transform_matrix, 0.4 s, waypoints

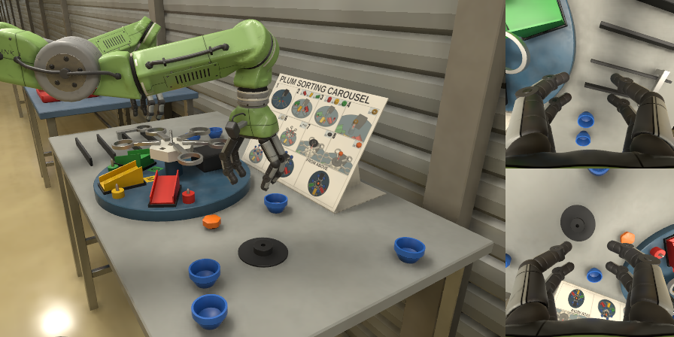R 560 -378 154, 0 0 -100, -53 85 0, 51, tips 19 -33 147, 18 34 147, -18 34 146, -18 -34 147. L 556 265 138, -11 -3 -99, -22 97 -1, 60, tips 19 38 147, 18 -38 146, -18 -38 147, -18 38 146. Base. Camera 159 -1019 489, 49 78 -39, 85 -53 0
right matrix: -0.847 -0.532 0.003 0.560 -0.532 0.847 0.003 -0.378 -0.004 0.002 -1.000 0.154; gripper: 0.051; thumb: 0.019 -0.033 0.147; index: 0.018 0.034 0.147; middle: -0.018 0.034 0.146; ring: -0.018 -0.034 0.147
left matrix: -0.968 -0.224 -0.114 0.556 -0.221 0.975 -0.032 0.265 0.118 -0.006 -0.993 0.138; gripper: 0.060; thumb: 0.019 0.038 0.147; index: 0.018 -0.038 0.146; middle: -0.018 -0.038 0.147; ring: -0.018 0.038 0.146
base: 0.000 0.000 0.000

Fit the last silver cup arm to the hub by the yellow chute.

right matrix: -0.847 -0.532 0.002 0.560 -0.532 0.847 0.002 -0.378 -0.003 0.001 -1.000 0.154; middle: -0.018 0.033 0.146
left matrix: -0.992 -0.057 -0.111 0.537 -0.057 0.998 -0.008 0.406 0.112 -0.002 -0.994 0.094; thumb: 0.019 0.039 0.147; index: 0.018 -0.039 0.147
